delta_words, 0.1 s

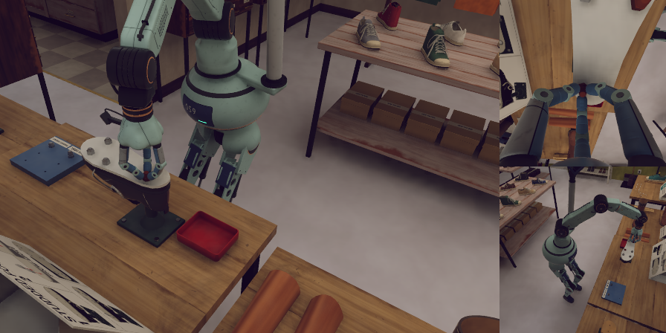R -198 580 705, 1 100 0, 82 -1 57, 12, tips 0 -14 146, 11 8 146, -13 6 146. Base. Camera 1561, 4 61 79, 100 -6 0

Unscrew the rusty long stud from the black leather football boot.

R up 2 cw 28 open 4t500499500i502501500m499501500 B500500500
